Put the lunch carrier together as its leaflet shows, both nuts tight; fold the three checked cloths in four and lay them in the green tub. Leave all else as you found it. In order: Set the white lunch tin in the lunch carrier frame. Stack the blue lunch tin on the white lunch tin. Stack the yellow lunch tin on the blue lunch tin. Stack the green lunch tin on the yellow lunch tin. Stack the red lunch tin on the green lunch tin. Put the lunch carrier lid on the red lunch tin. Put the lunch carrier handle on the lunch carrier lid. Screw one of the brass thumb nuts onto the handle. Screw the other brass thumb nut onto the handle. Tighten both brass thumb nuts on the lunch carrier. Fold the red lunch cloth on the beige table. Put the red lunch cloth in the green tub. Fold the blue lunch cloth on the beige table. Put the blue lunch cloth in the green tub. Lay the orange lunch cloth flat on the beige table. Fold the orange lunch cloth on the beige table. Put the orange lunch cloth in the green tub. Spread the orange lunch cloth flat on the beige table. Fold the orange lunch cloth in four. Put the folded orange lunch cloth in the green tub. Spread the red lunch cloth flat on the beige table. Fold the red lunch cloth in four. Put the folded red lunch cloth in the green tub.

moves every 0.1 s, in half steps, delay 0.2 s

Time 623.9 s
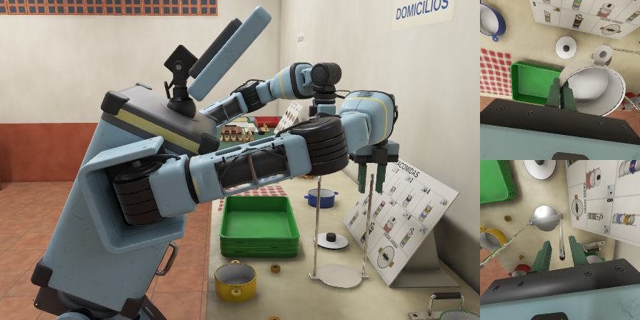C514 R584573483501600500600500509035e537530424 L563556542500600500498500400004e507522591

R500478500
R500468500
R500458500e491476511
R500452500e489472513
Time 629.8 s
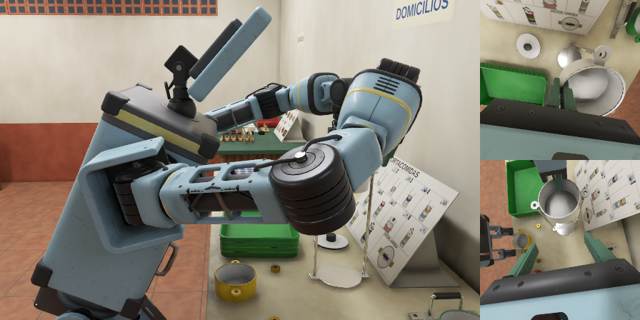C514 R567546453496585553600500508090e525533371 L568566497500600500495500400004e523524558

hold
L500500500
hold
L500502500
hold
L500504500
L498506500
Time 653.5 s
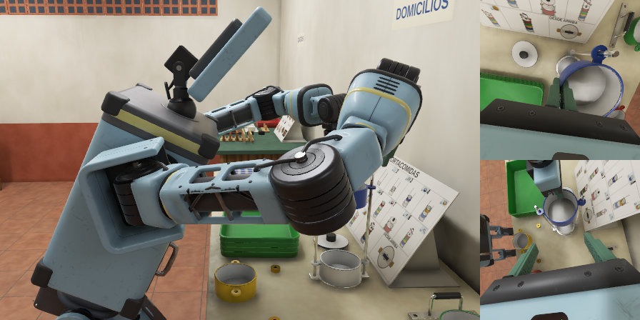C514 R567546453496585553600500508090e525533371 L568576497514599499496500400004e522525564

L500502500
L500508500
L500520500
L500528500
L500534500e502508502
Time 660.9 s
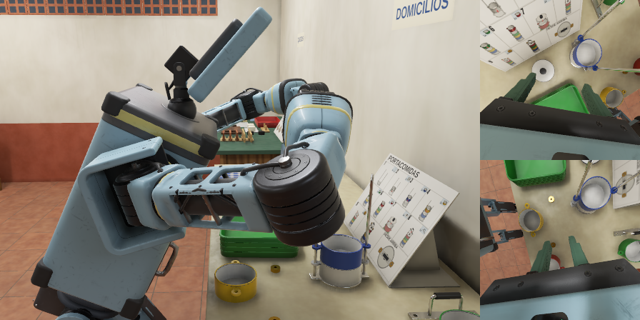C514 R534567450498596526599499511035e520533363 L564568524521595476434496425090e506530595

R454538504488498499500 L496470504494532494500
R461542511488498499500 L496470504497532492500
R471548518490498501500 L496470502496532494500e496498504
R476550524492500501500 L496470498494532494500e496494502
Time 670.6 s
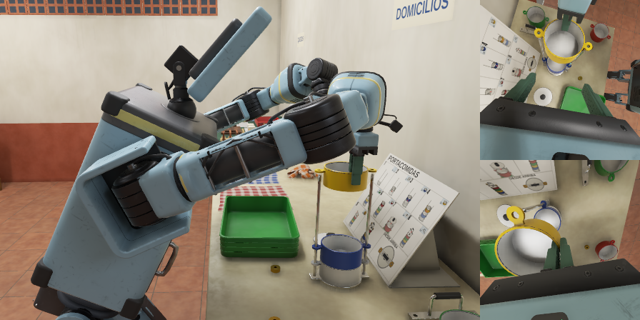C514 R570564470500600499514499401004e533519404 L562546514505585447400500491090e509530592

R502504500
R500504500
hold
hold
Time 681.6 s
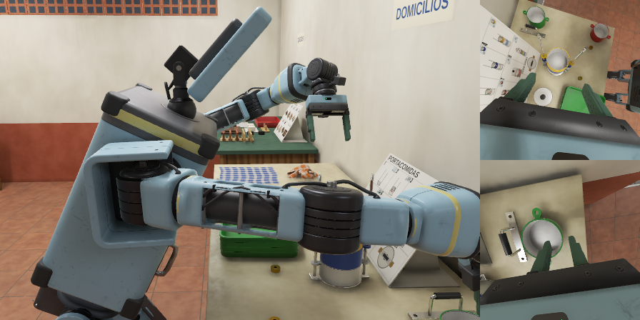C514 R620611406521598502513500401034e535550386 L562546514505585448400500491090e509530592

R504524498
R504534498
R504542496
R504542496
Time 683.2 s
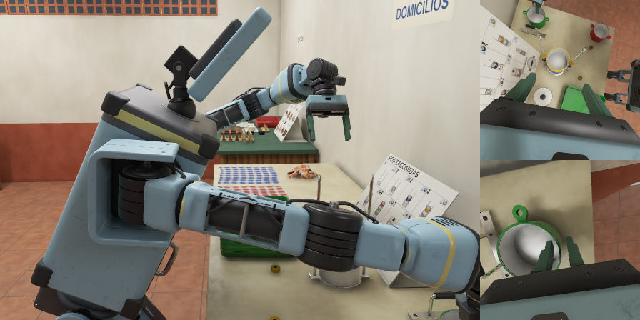C514 R622630405521598502513500401015e536560391 L562546514505585447400500491090e509530592

hold
hold
R500494500
R498488500
R498474500
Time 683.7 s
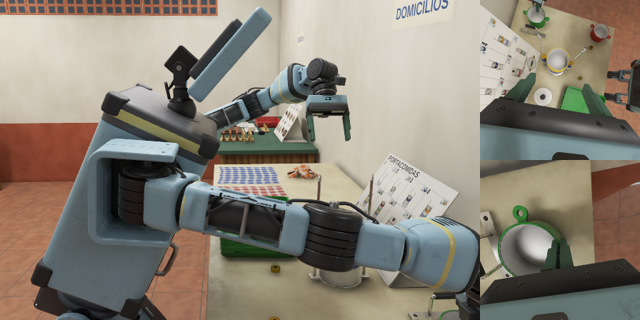C514 R622630405521598503513500401004e536560391 L562546514505585447400500491090e509530592

R496462500
R494450500
R492446499
R492446501
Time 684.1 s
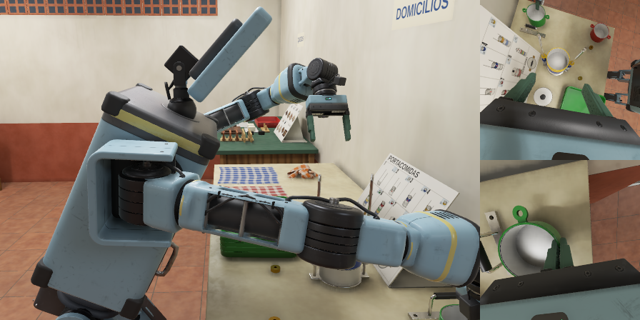C514 R621625405521598502513499401004e536557388 L562546514505585447400500491090e509530592

R490444503
R481444509e488462475
R473446514e484458471
R462446523
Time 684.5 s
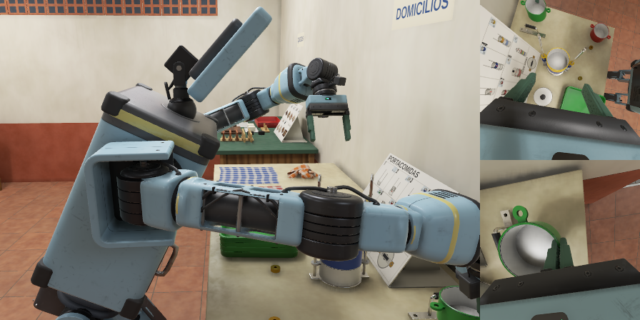C514 R619611405521598502513499401004e533548382 L562546514505585447400500491090e509530592

R456446529
R455446531
R453446530
R453446530
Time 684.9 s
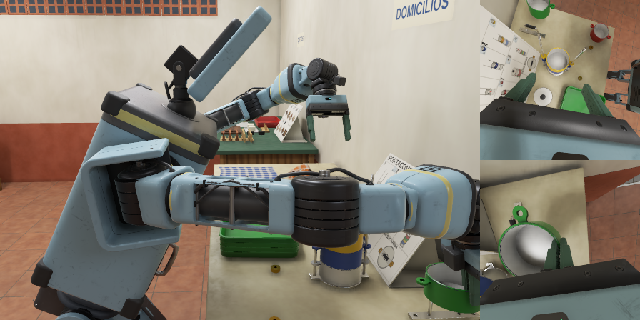C514 R611601410521598502513499401004e530542377 L562546514505585447400500491090e509530592

R453446530
R453446532
R453446532e483466489
R453446530
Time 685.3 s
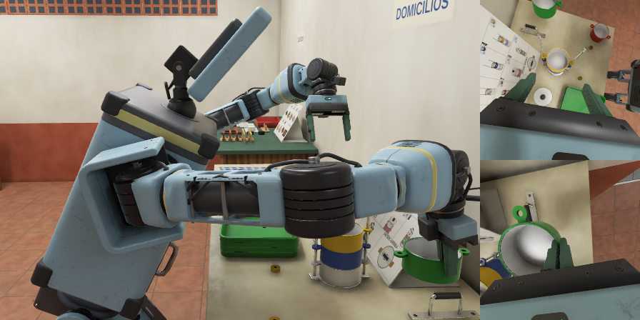C514 R600588417521598502513500401004e526534371 L562546514505585447400500491090e509530592

R451444530
R453446530
R455446531
R453446532
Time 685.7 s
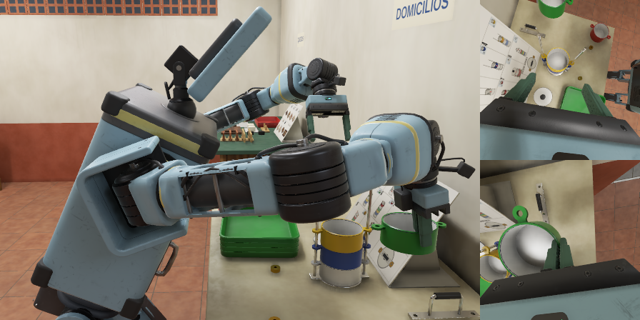C514 R590576424521598502513500401004e523528370 L562546514505585447400500491090e509530592

R453446532e490466505
R455450533
R459454535500500500500
R469462540
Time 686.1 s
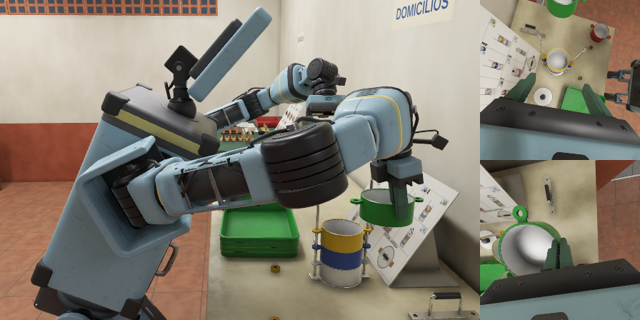C514 R580565431521598502513500401004e521521370 L562547514505585447400500491090e509530592

R476472544
R486482549
R492488552
R494494554e513482539
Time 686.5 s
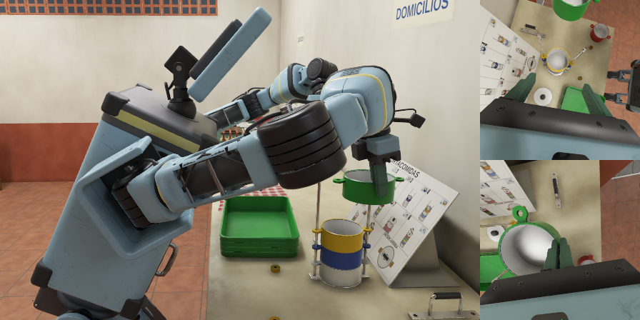C514 R573557440521598502513500401004e522517376 L562546514505585448400500491090e509530592

R496494556
R496494554
R496498552
R496500550
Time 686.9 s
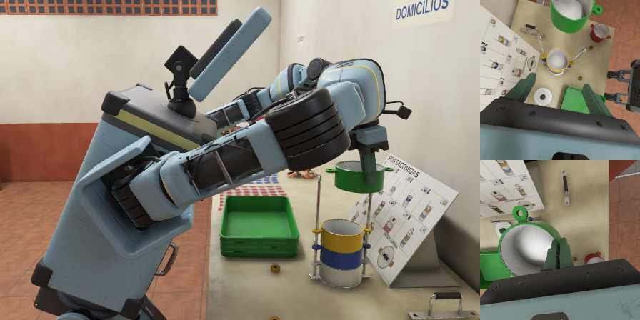C514 R572555452521598502513499401004e525514385 L562546514505585448400500491090e509530592

R496502548
R497504544
R495506542
R497510534
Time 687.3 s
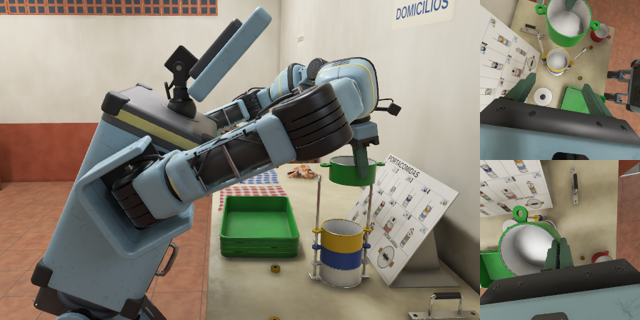C514 R571556463521598502513499401004e528513393 L562546514505585448400500491090e509530592

R498512526e504498520
R499516516e503498514
R497516510
R500518504
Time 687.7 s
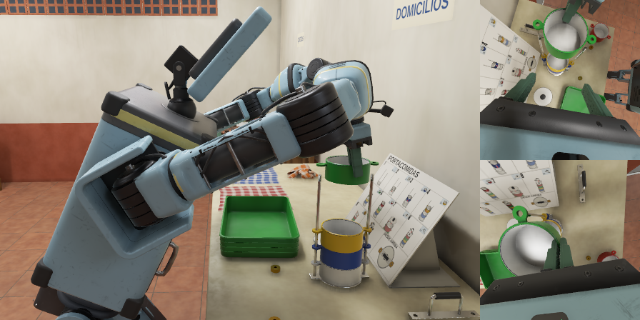C514 R570558469521598502513499401004e529513398 L562546514505585448400500491090e509530592

R500516500
R500512498
R500506498
hold
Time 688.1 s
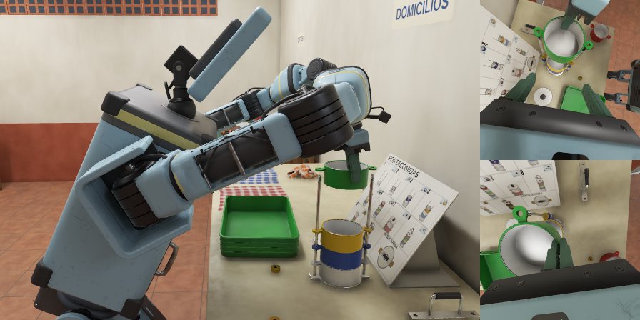C514 R570562470521598502513499401004e530515398 L562546514505585448400500491090e509530592

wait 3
R500500502
R500504502500502500500
R500506500
R500506500502502500500
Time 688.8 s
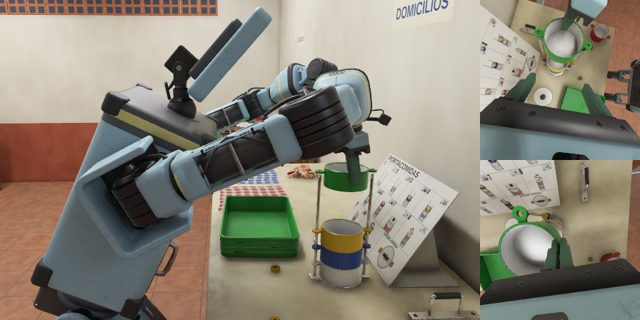C514 R570563470521598502513500401004e530515398 L562546514505585447400500491090e509530592

R500504500
R500502500
R500502500
hold
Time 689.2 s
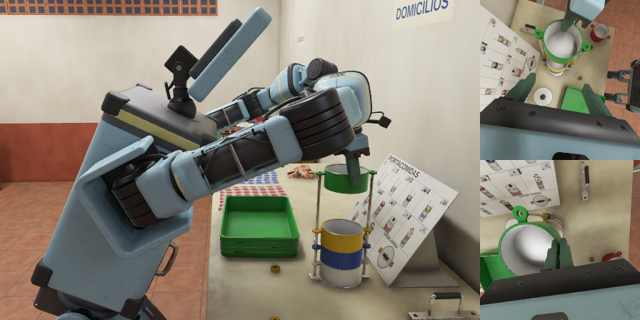C514 R570564470521598503511500401004e531516398 L562546514505585447400500491090e509530592

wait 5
R500500500
R500502500500502500500
R500504500
R500506500
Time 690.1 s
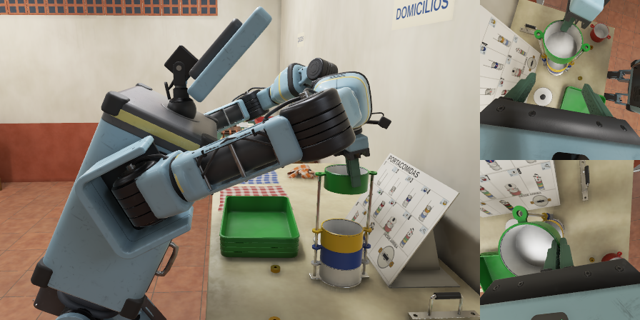C514 R570564470521598503511500401004e531516398 L562546514505585447400500491090e509530592

R500508500
R500508500
R500508500
R500508500
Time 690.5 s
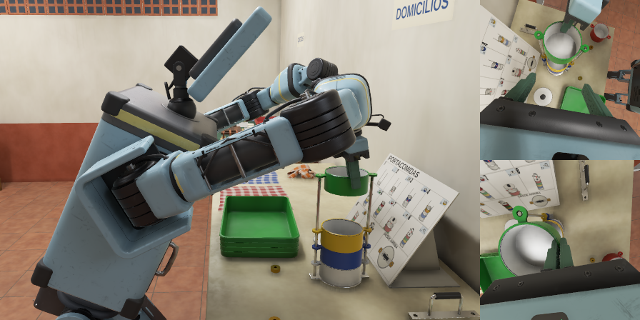C514 R571566470521598502511500401004e531517398 L562546514505585447400500491090e509530592

R500508500
R500506500
R500506500
R500508500
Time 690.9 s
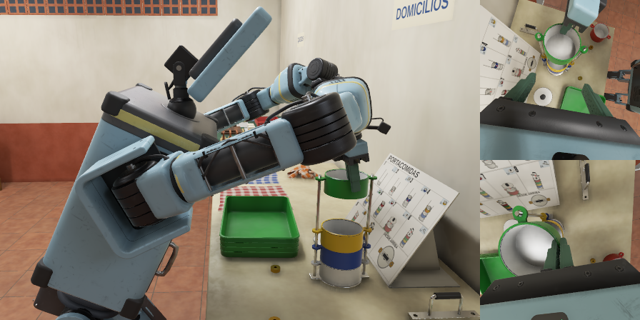C514 R571568470521598502511500401004e531517398 L562546514505585447400500491090e509530592

R498508500
R500508500
R500506500
R500506500
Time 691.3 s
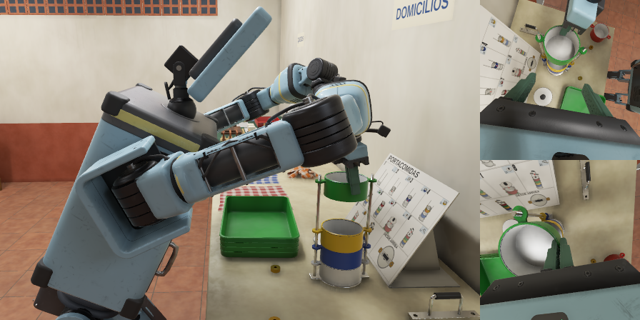C514 R570570470521598502511500401004e532518397 L562546514505585447400500491090e509530592

R500506500
hold
R500502500
hold
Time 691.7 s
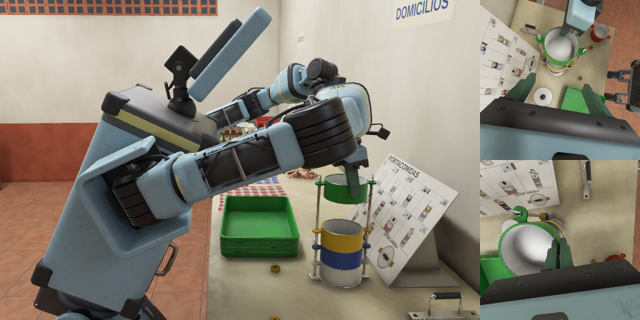C514 R571571470521598502511500401004e532519397 L562546514505585447400500491090e509530592

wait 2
R498502500
R498508500
R500516500
R500522500
